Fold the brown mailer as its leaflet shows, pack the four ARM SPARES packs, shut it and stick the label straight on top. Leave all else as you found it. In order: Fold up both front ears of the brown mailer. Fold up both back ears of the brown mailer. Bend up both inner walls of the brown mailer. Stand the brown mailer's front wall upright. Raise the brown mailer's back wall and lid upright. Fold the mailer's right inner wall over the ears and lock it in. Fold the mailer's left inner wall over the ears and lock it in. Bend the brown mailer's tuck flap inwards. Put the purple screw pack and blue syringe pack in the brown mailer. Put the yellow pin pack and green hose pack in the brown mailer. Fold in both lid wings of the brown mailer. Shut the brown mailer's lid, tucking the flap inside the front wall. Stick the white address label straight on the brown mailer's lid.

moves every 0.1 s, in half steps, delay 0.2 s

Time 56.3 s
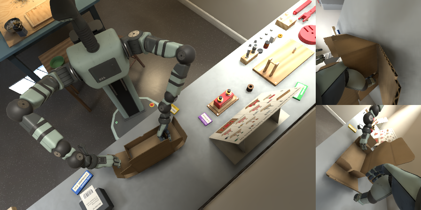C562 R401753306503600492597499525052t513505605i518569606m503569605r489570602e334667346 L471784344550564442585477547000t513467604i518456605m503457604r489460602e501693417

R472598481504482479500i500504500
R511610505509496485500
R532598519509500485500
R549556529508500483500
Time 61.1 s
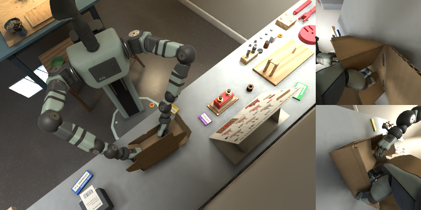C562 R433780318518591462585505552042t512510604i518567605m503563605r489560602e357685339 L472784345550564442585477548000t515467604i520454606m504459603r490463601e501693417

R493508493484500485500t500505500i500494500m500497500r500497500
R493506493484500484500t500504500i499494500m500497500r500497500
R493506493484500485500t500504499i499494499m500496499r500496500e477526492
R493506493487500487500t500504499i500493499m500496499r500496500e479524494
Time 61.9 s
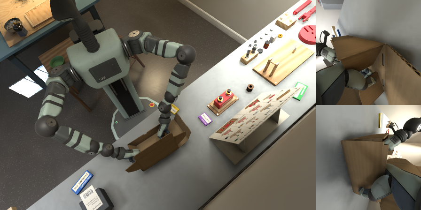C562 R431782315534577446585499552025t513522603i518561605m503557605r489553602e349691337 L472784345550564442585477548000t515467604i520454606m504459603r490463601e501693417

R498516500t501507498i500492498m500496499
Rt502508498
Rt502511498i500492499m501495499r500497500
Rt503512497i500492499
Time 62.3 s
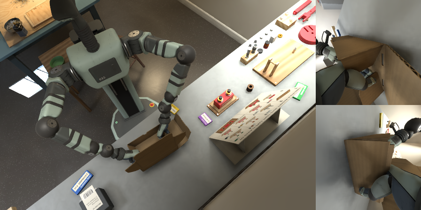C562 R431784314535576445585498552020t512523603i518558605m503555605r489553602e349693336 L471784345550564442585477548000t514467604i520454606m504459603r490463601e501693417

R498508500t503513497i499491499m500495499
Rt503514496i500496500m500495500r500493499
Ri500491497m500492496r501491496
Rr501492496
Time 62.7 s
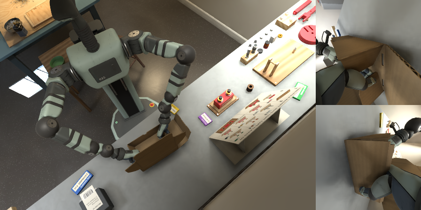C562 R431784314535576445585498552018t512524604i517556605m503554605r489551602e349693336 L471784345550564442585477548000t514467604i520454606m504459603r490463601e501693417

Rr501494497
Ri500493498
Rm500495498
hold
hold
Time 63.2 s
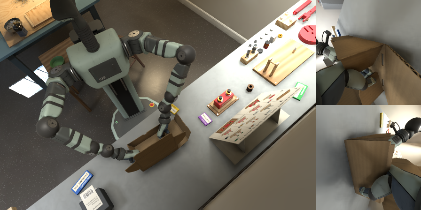C562 R431784314535576445585499552016t512524604i518554604m503552604r489548601e350693336 L471784345550564442585477548000t514467604i520454606m504459603r490463601e501693417

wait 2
R498514500
R500522502
R500528502
R500534504
R500540504i500495498m500496498
R500544504i500495498m500496498
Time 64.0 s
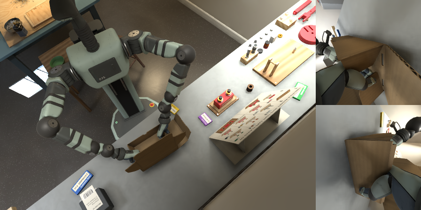C562 R431785314534576445586498552015t512523604i518552604m503550603r490547601e350694336 L471784345551564442585477548000t514467604i520454606m504459603r490463601e501693416

R500544504i500495498m500496498
R500544502i500495498m500496498
R500544502i500495498r500498499
Ri500495498r500498499
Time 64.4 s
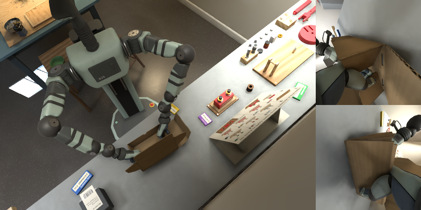C562 R432785315533577446586499551011t510522604i518546602m503546601r490544600e352694336 L471784345551564442584476548000t514467604i520454606m504459603r490463601e501693416

Rt504514497i500496498
R500542502i499496498
Ri499495497
R500542502i499494497
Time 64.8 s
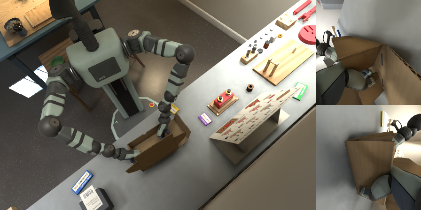C562 R432786315532578446586499551008t510522604i518542600m503543600r490542599e352694336 L471784345551564442585477548000t514467604i520455606m504459603r490463601e501693416

hold
Rt503510498i499494496
hold
R498540502 Li497514494m500503499
R496532500
R494522501
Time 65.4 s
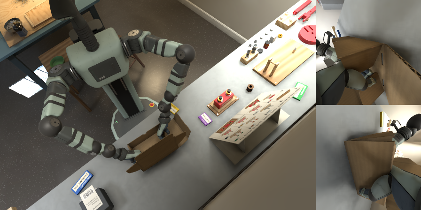C562 R432786315533578447586499551008t510521604i518540599m503543600r490542599e352695336 L471784345551563442585477548000t514467604i519455606m504459603r490463601e501693417

R494514499 Li499515493
R492506499
hold
R494506501i500495497 Lt497485494i503516493m500503498
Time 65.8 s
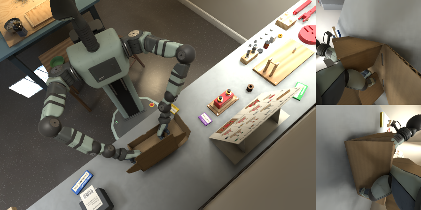C562 R432786315533578447586499552007t510521604i518540599m503543600r490542599e352694337 L471785345550564442585477547000t512467604i514455605m504459603r490463601e501693417

Ri499494496
Rt501509498
R496510500
R496516500i501494496
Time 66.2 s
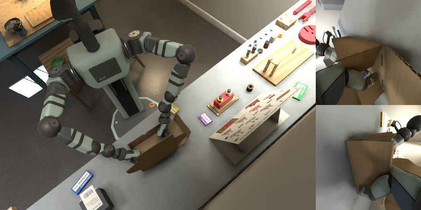C562 R432785315533577446586499551006t511522604i516539598m503543600r490542599e351693337 L471785345550564442585477547000t512467604i514455605m504459603r490463601e501693417

R496524502
R498530502
R498536502
R498538502
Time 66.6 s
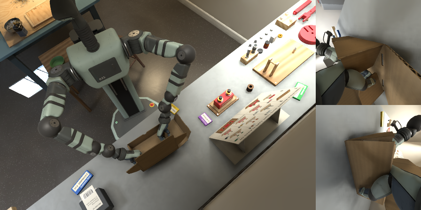C562 R432786315533577446586499551007t511521604i516539597m503543600r490542599e351694336 L471784345550564442585477548000t512467604i514455605m504459603r490463601e501693417

R498540502i501494496 Lm500504497
R498540502
Rt502509499i501494496
Ri500494496
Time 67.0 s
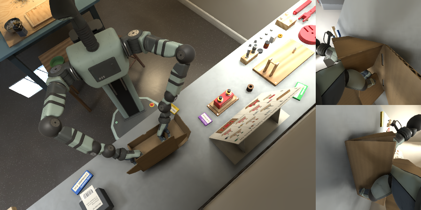C562 R432786315533578446586499551007t510520604i517538597m503543600r490542599e352695336 L471784345550564442585476548000t511468604i514456605m504459603r490463601e501693416

Rt502509498
R496532500
R494522501496498496500
R492512499
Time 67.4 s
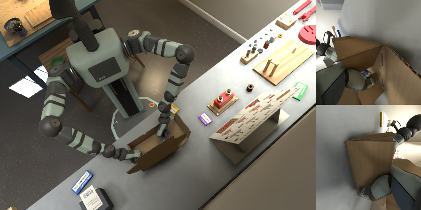C562 R432786315533578447586498551007t509520604i516537596m503543600r490542599e352695336 L471784345550564442585477548000t511468604i514456605m504459603r490463601e501693416

R492504499
R494504499
hold
hold
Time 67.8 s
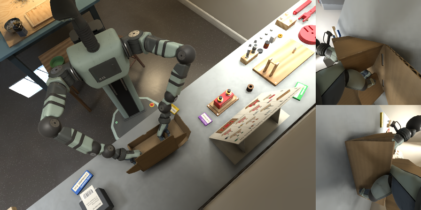C562 R432786315533578447586499552007t510521604i516538597m503543600r490542599e352694337 L471785345550564442585477548000t511468604i514456605m504459602r490463601e501693417

hold
R492504499489498511500t502503500i502518508m501505505r500503504e508496501 L511504507t499492497i502509497m500502499
R492504497482496522500m501504505r500502504 L519504512t500501500i500501500m500501500
R494504497486496518500m501502504r500500502 L524496516498496496500i499500500m500499500r500499500
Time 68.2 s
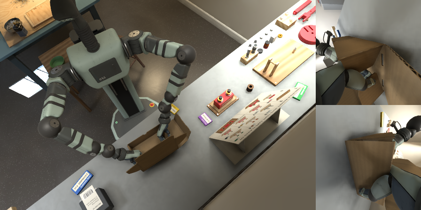C562 R432786315533577446586499551007t510521604i516539597m503543600r490542599e351694336 L471785345550564442585477548000t512468604i514455605m504459602r490463601e501693417

Rm500498502r500498500 L524484514498490496500i499499500
Ri500502501m500496501r500499500 L517456504504490502500t499500500i499498500m500498500r500498500
Rt501505500i499500500m500500499r500503500 L512428495513492511500
Rt501512498i500495499m500499498 L512402497529492531500t499504499i499495499m500495500r500495500
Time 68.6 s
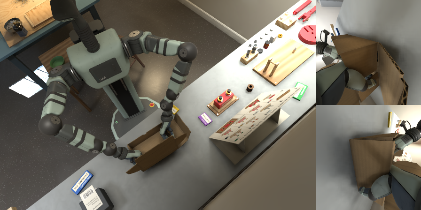C562 R431786314526576441584512552015t512523604i518556605m503546606r490544602e354690338 L476783348553564445582476551002t512470605i514455606m504457603r490460601e503692420

Rt502519495i500491498m500496497 L523394508543488550500t500508499i500491499m500490501r499485501
Rt502518494i500491498r500499499 L547402525544488556500t501511500i502488500m500489502r500484500
Rt502515494m500495497r500498499 L568422539538492554500t501511500i502487501m500488502r500485500e521490566
Rm501494497 L590452555525496548500t501511500i503488500m500488501r501490500
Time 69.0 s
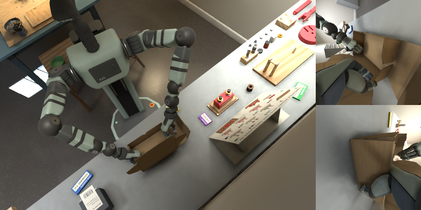C562 R430786313526576441584512552006t513529604i518550604m503546605r490547602e354690338 L479764348537586464584485552014t512475604i514449605m503450603r489450602e502676427

Ri500498499m501493497r500498499 L605474566512500541500t500511500i502488500m500486501r500488500
L612486571508500535500r500490500
Rt501514495 L603488566505500532500t500504500m500494500
L563494544504500520500
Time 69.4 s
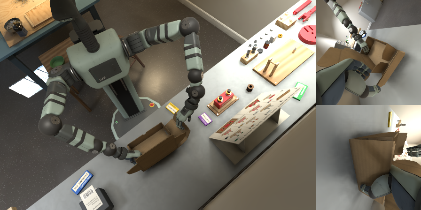C562 R430786313525576440584513552005t513529603i517548603m504546605r490546602e354690338 L497755360507597478585505553043t512489604i517433605m503434605r490435602e507677443

L522498518
Li501500500
hold
hold
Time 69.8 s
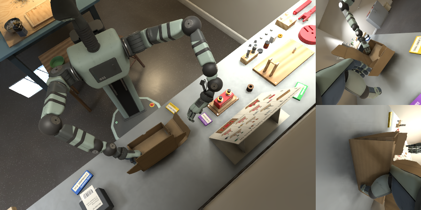C562 R430786313526576441584512552005t513529603i517548603m504546605r489546602e354690338 L508754368495598481584514553048t512491604i517430605m503430605r489430602e509681448

hold
hold
L496500500
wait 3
L488550503497498506500
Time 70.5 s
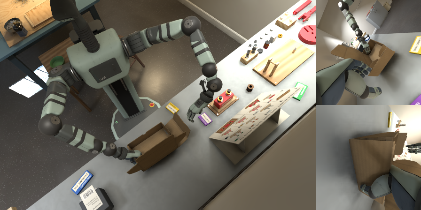C562 R430786313526576441584512552005t513529603i517548603m504546605r489546602e354690338 L508754368496598481584514553048t512491604i518431605m503430605r489430602e509681448

L480600504493498513500
Rm500493496 L472618497491498515500
L462592484489498515500
L447550471488498517500
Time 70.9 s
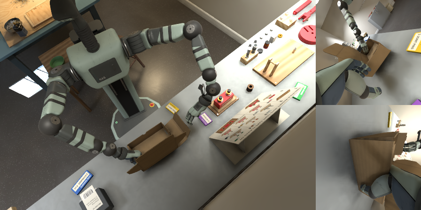C562 R430786313526576441584512552005t513529603i517548603m504546605r489546602e354690338 L505767368490597478582520553048t513491604i518431605m503430605r489430602e511687447

L438510464484498520500
L438482464482500522500
L442474468483500526500
L442474468483500528500e500542496
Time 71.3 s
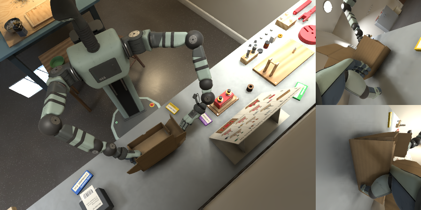C562 R430786313526576441584512553005t513529603i517548603m504546605r489546602e354690338 L495775361478593469578535552048t513491604i518431605m503431605r489430602e512698443

L444478465483500526500
L446480467484500524500i500498500
L449484469486500522500
L453488471489500515500i500497500
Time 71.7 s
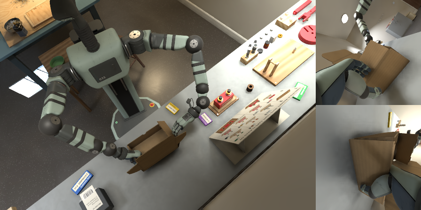C562 R430786313526576441584512553005t513529603i517548603m504546605r489546602e354690337 L483770354462583458570555546048t513491604i518432605m503430605r489430602e512705442

L455492472498500502500
L459500474515500474500
L464508478533500450500
L472516483541500433500i499499500
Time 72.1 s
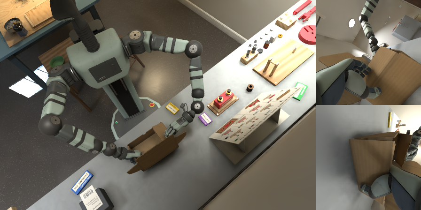C562 R430786313526576441584513552005t513529603i517548603m504546605r489546602e354690338 L474768348457579456566561544049t513491604i518430605m503430605r489430602e511710438

L479522490543500433500e458412422
L489516495530500455500
L496508500512500481500i500501500
Lr500501500
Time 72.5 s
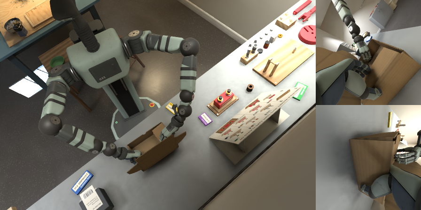C562 R430786313526576441584512553005t513529603i517548603m504546605r489546602e354690338 L471772345496598481583515554052t512494604i517429605m503430605r489430602e506692426

Lt501492500i501504500m500502500r500504500
L498504502500500498500t501486499i500508500m500504500r500505500
L498516502499500488500t501479497i500512499m500506499
L498528504496500478500t502477497i500512499m500506499
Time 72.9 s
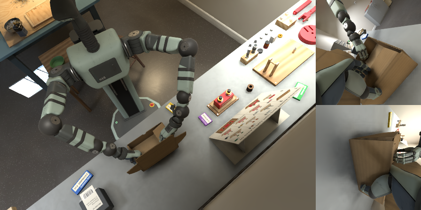C562 R430786313526576441584512552005t513529603i517548603m504546605r489546602e354690338 L471773345499598483583510555049t512492604i517429605m503431605r489432602e504689423

L498532502493500473500t502476495i500513498m500507499
L498528498489500473500t503477495i500511498m500507499r500504500
L498524496486500477500t503478495i500510498m500506499r500507500
L500520496482502482500t503480495m500505500r500508500
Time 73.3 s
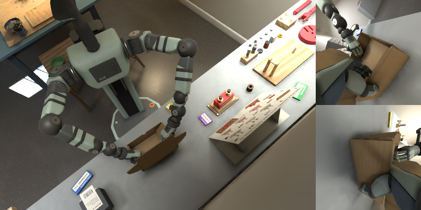C562 R430786313526576441584513552005t513529603i517548603m504546605r489546601e354690338 L473777346515597480583499555030t512482604i517441604m503439604r489435602e503688421

L500518498480502486500t502480495i500506500m500505500r500506500
L504518498480502486500t502479494m500504500r500504500
L506518497479502488500t502481494i500506499
Rm500494497 L506518497479502490500t502480494i500509498m500503500r500502500
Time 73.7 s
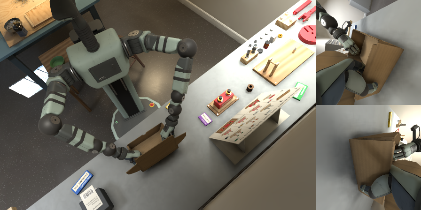C562 R430786313525576440584513552005t513529603i517548603m504546604r490545601e354690338 L474780346527591468583495555020t512478603i517446604m503445604r489444602e503689421

L508516497479500492500i500510497m500503499r500503500
L508514497479500492500m500504499r500504500
L510512499481500492500t503482494e512534515
L510512501483500494500i499509497m500504499r500502500e512532517
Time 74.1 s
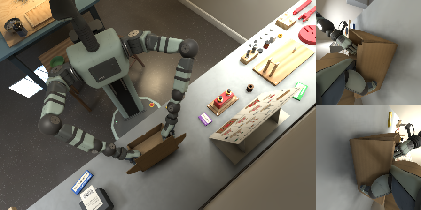C562 R430786313525576440584513552005t513529603i517547603m503545604r490545601e354690338 L475782345532583455583498555014t512474603i518447604m503448603r489447602e505692424

L512512503488500497500i499510498e507524511
L512514503494500501500m500505499r500503499
L510520501
L508526499
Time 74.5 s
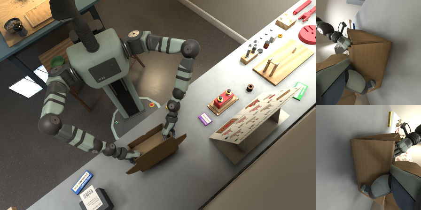C562 R430786313525576440585513552005t513528603i517547603m503545604r490545601e354690338 L476782345534577446584501555010t511470602i517447604m503448604r489448602e507697428

Lt505485496i500511497m501507498r501504499
L506520501t504484494i500509497m501504499r501502500
L506520501500500500500
Ri500500499
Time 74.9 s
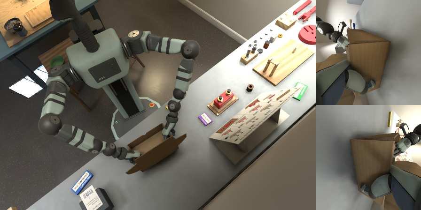C562 R430786313525576440585513552005t513528603i517547603m503545604r490545601e355690338 L476783345534577445583502555007t511470602i518451604m504451604r490450602e508698427

Rm501495498
Li500509497m500508497r500508497
Lt504484494i500509496m500508495r500509496
Ri500499500
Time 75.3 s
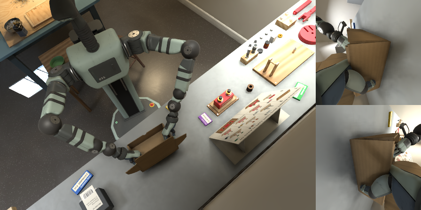C562 R430786313525576440585513552005t513528603i517548602m503545605r490545601e355690338 L476783345534577445583503555006t511470602i518452604m504451604r490450602e508698428

Lm500507496
hold
Rm500495497
hold
hold
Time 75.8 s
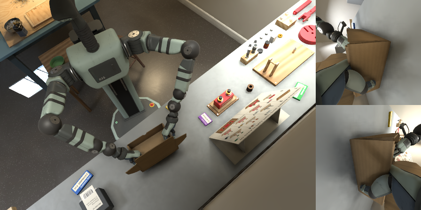C562 R430786313525576440585513552005t513528603i517548602m504545605r490545601e355690338 L476784345534577446583502555005t511471603i518454603m503453602r489453601e507698427

Rt500515495
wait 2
L506526503
L504534502
L504540502
L504548502
L504552502
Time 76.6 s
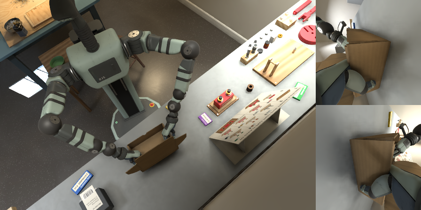C562 R430786313525576440585513552005t513528604i517548602m504545604r490545601e355690338 L476784345534577445583503555004t510471603i518455602m503454602r489454600e507698427

Rm500496498 L504554502
Rt501515494 L504552504i499505497
R504502496500500500500 L504502498500500500500i499506497
Ri500499500 L504502496m500504498
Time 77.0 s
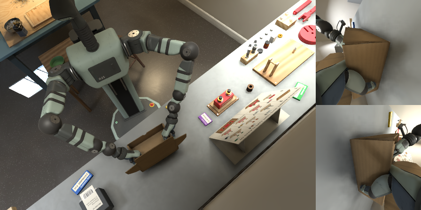C562 R430786313525576440585513552005t513528604i517547602m503545604r490545601e355690338 L475785344534577446583503556005t509474603i518458601m504456601r489456600e507699425

R502502498 Li499508496
hold
Ri500498499
Rt500511496 Lt505484495i500506497m500504498r500503499
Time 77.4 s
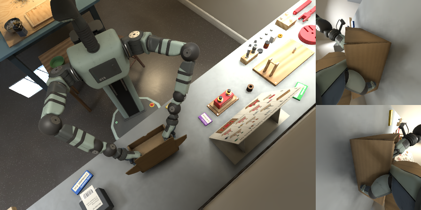C562 R430786312524577440585514551005t513529603i518548603m503546604r490545601e355689338 L476785343534578448582502557004t509474603i517457601m503456601r489456600e506698425

R501506506t500504499i500499500m500498500 L499504506t502494498i500502499m500501499r500501500
R501508506t500499500i500501500m500501500r500501500 L501502506t500501500i500499500m501500500r500499500
L503500506m500499500
R498508504i500502500r500502500 L505494506i500499500m500499500r500499500
